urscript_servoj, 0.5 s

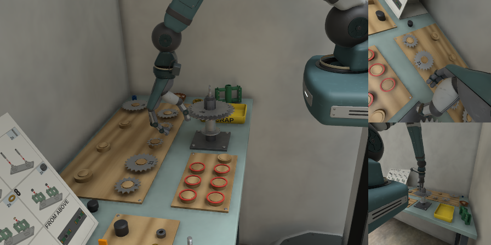R joints -10 34 113 27 -1, 489 90 96, -50 -10 -86, 84 17 -51, 54, tips 15 12 124, 23 82 125, 7 81 125. Torso joints 630. Base. Camera 248 951 533, 22 -87 -44, -97 -22 -5
servoj([-0.1730, 0.5914, 1.9662, 0.4757, -0.0246])
rq_move(111)
set_thumb([0.015, 0.012, 0.124])
set_index([0.023, 0.082, 0.125])
set_middle([0.007, 0.081, 0.125])
set_torso([0.630])
set_base([0.000, 0.000, 0.0000])

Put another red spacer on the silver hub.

servoj([-0.3215, 0.6459, 2.2537, -0.3469, 0.0006])
rq_move(110)
set_base([0.000, 0.000, 0.0002])
